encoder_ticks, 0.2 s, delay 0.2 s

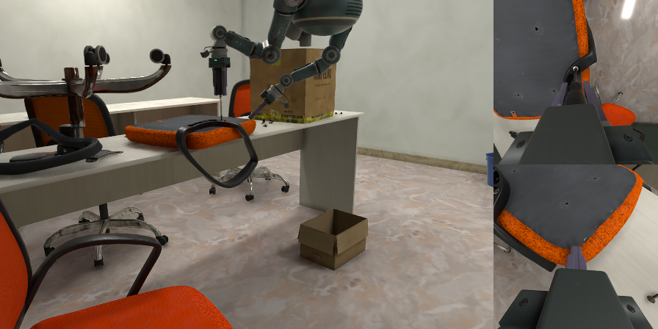R joints 6 -12 -43 55 1 -23 -8, 305 131 832, 46 53 -71, 76 -65 0, 0. L joints 26 -11 55 111 -31 -114 -140, 241 358 960, 0 0 -100, -97 -24 0, 30. Torso joints 706. Camera -1031 1351 1075, 72 -64 -25, -67 -74 -1
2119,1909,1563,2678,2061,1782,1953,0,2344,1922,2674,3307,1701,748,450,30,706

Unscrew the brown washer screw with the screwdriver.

2137,1892,1569,2620,2056,1803,1956,0,2342,1918,2671,3311,1700,747,452,0,705
